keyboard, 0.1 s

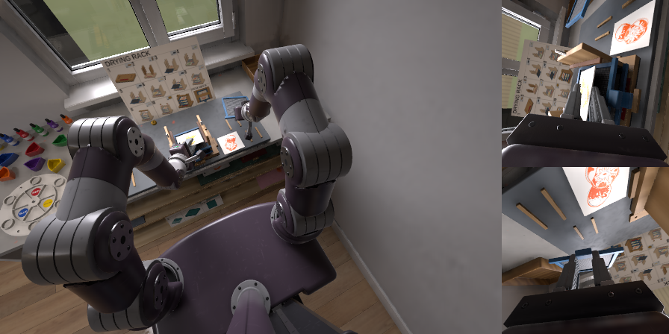R -41 645 592, -28 75 59, -95 -15 -26, 27. L -240 652 447, 4 45 89, 21 87 -45, 20. Base. Camera 786, 0 89 47, 100 0 0

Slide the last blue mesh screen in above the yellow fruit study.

R> d4 r4 s28 k1 e1 x10 L> d1 s4
